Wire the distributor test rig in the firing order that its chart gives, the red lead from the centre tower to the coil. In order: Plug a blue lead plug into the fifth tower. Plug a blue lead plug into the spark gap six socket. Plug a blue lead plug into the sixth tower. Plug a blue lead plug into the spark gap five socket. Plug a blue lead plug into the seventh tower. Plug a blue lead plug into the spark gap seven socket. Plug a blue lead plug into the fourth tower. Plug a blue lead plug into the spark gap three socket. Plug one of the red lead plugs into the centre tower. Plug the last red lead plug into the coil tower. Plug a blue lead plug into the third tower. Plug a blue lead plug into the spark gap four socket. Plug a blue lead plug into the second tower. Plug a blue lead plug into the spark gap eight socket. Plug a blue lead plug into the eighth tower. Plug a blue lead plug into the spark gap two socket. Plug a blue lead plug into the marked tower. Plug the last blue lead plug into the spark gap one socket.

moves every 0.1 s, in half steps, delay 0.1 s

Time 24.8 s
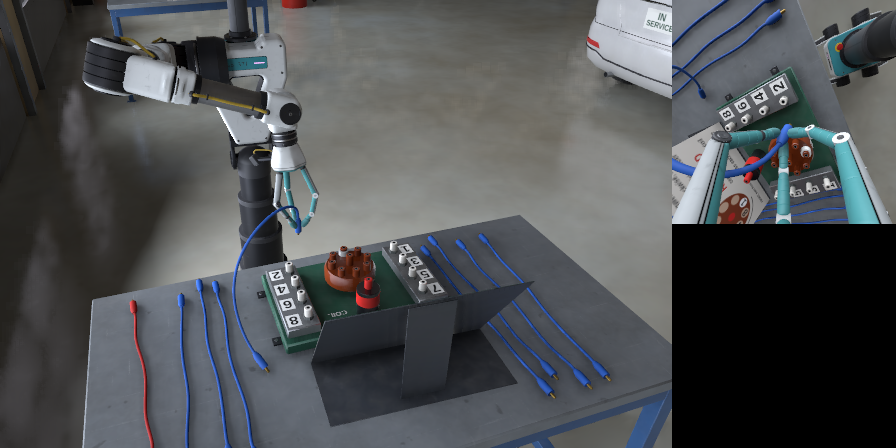C532 R475682537512598483564506577012t500488698i510507698m490505699e387577522

R627520465478504486500
R623514464479504489500
R615508462479502489500
R592512463484502492500
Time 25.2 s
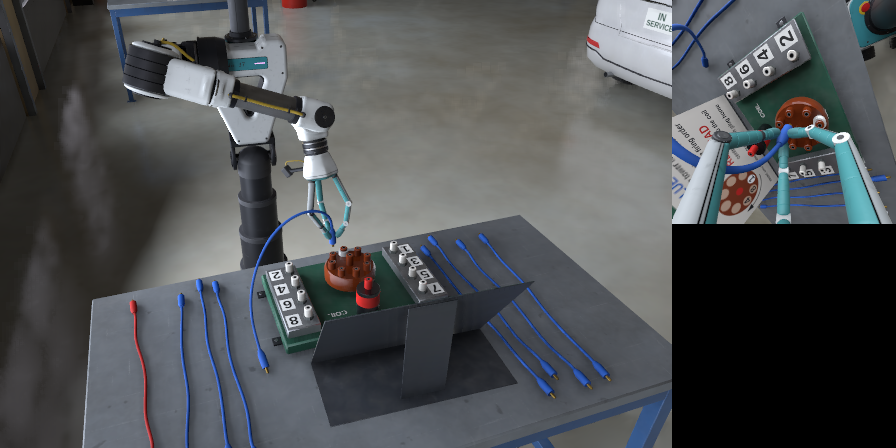C532 R496685530518594471566510574012t500488698i510507698m490505699e406579523

R565520467489500492500
R536524474
R518522483t500521492m528484486
R507512490
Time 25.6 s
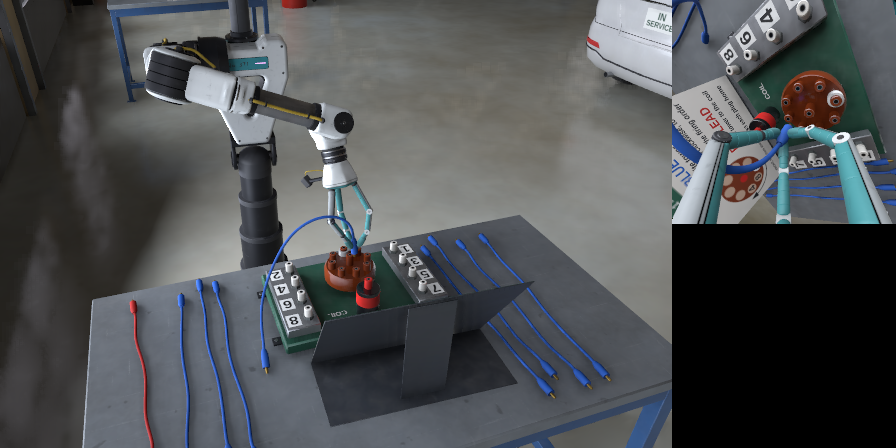C532 R507688524521592466567512574012t500488698i510507698m490505699e415583525

R504506497498500499500
hold
hold
hold
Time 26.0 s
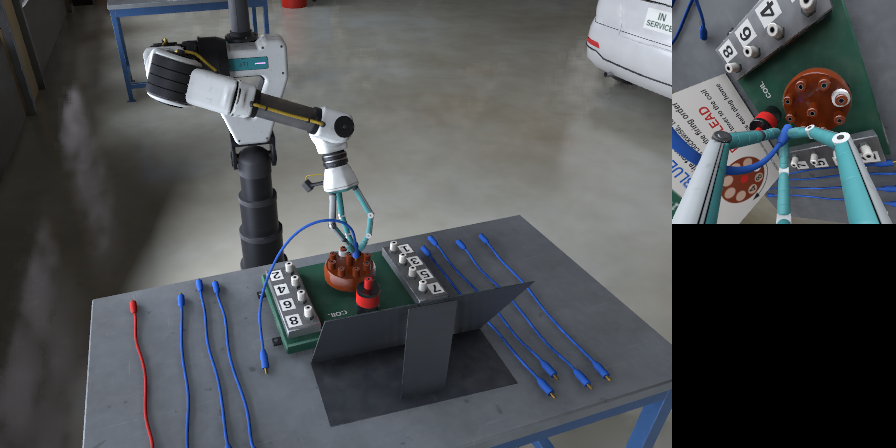C532 R508690523522591465567512574012t500488698i510507698m490506699e415585524

hold
hold
hold
R503510499499504506500
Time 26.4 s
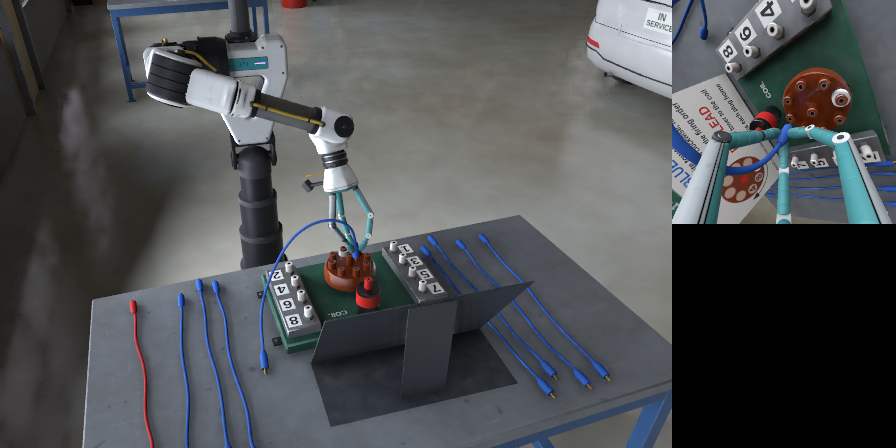C532 R508690523522591465567512574012t500488698i510507698m490506699e415585524

R504522497498506512500e536510510
R505528496e534512509
R508522498500504509500
R508516498
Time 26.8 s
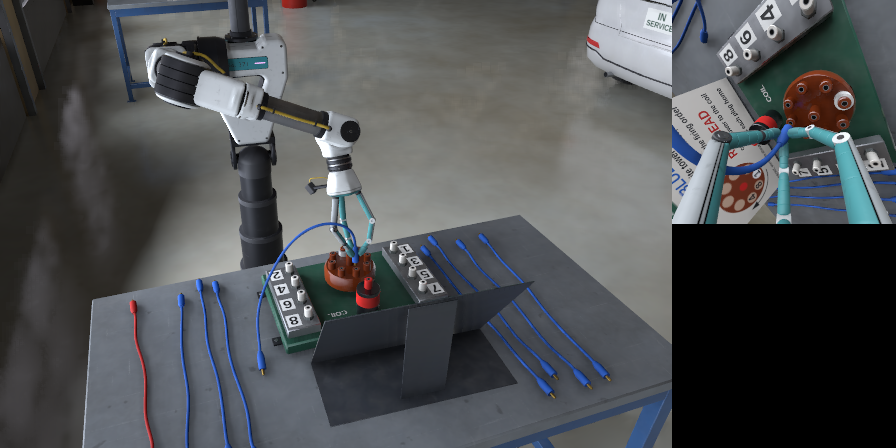C532 R508693522516592464568516572012t500488698i510507698m490506699e419586526

R508512498
R505512498500500500500
R502512501
R502508501
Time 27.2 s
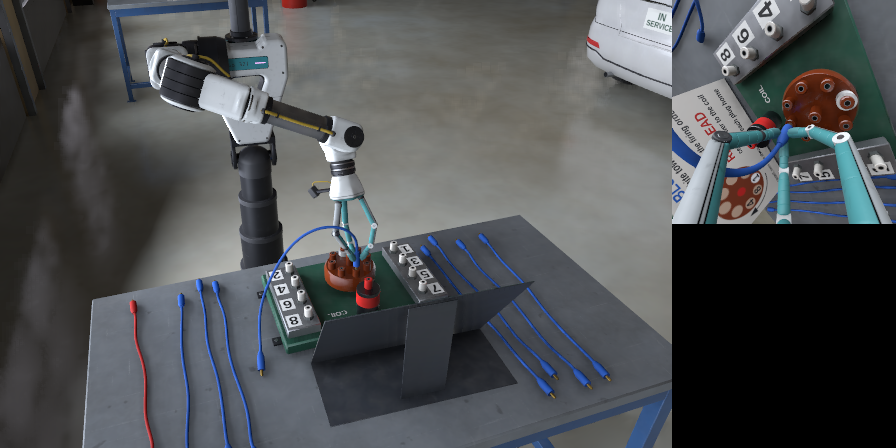C532 R509695521515592464568517571012t500488698i510507698m490506699e422587526

hold
hold
hold
hold
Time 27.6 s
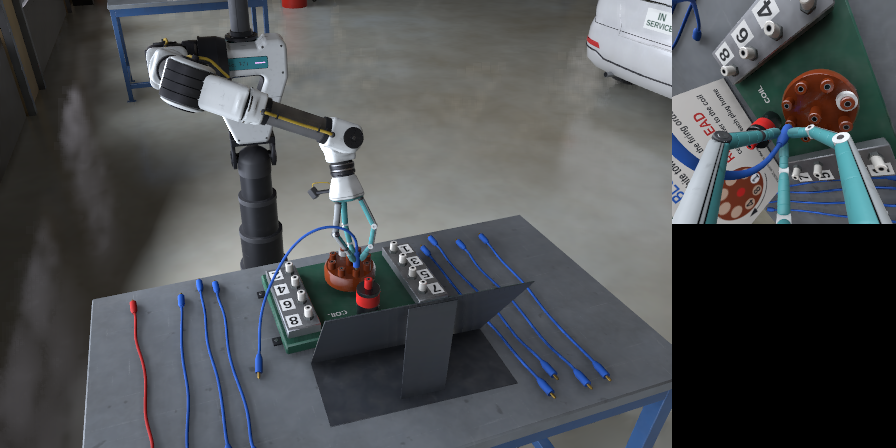C532 R508696521515592464568516571012t500488698i510507698m490506699e421588526

hold
hold
R501502503499500497500t500524490i470482484m532482483
R498502504498500495500t500526489i467480483m535480481
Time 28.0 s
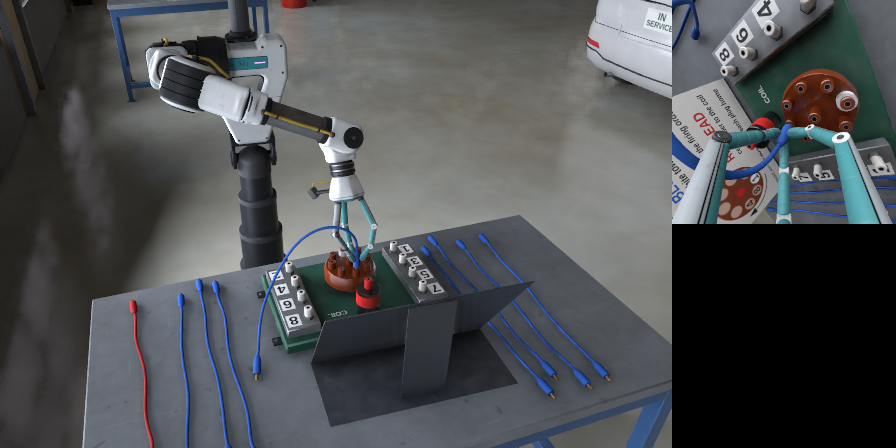C532 R509696521515592464568516571011t500488698i510506698m490506699e421588526

R498508504t500527488i466480481m536479480
R498516504
R501522503
R501524503
